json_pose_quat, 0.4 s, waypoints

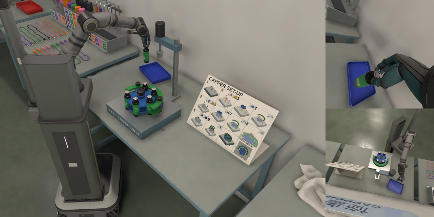R 373 -435 251, 0 0 -100, 91 -41 1, 17, tips 13 24 104, 20 53 105, 5 53 105. Base. Camera -1281 -448 1082, 77 -5 -63, -5 -100 1
{"arm": {"position": [0.373, -0.435, 0.251], "rotation": [0.002, 0.839, 0.544, 0.002], "gripper": 0.017, "thumb": [0.013, 0.024, 0.104], "index": [0.020, 0.053, 0.105], "middle": [0.005, 0.053, 0.105]}, "base": [0.000, 0.000, 0.000]}

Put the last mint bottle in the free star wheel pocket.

{"arm": {"position": [0.218, -0.386, 0.275], "rotation": [-0.001, 0.788, 0.616, 0.002], "gripper": 0.002, "thumb": [0.014, 0.037, 0.101], "index": [0.019, 0.047, 0.103], "middle": [0.005, 0.046, 0.102]}}
